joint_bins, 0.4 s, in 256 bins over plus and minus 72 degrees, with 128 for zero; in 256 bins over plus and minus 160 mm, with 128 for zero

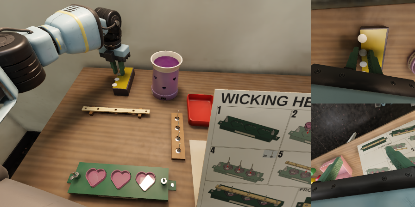R joints 57 119 5 123 130 -100 31, 301 -407 310, 0 0 -100, 0 100 0, 110. L joints 121 27 -95 42 -87 85 11, 692 324 52, 1 0 -100, -7 -100 0, 24. Torso joints 342. Base. Head 16 48. Camera 211 21 451, 64 18 -74, 27 -96 0

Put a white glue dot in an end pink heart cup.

128 128 128 128 128 128 128 255 128 128 128 128 128 128 128 39 128 128 128 128 128 128
